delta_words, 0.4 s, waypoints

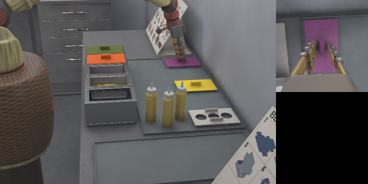R 227 705 1711, 28 96 3, 13 0 -99, 34. Base. Camera 749, 0 47 88, 100 -1 0

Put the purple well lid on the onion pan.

R down 3 tipaway 0 B500500500
